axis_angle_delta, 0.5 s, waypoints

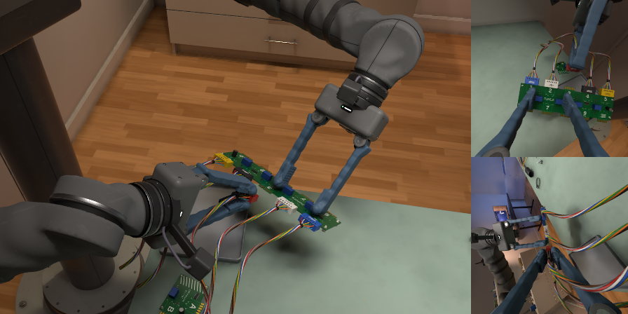R 599 -28 162, 23 82 -53, -9 -52 -85, 8. L 660 47 133, -12 -72 -68, -99 17 0, 57. Camera 831 -384 692, -38 57 -73, 83 56 0

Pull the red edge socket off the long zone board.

right position: -1.2 0.6 10.8; rotation: -0.50 0.83 0.25 4.4; gripper: 0.0
left position: 0.9 0.5 0.4; rotation: 0.25 0.04 0.97 5.8; gripper: 4.8
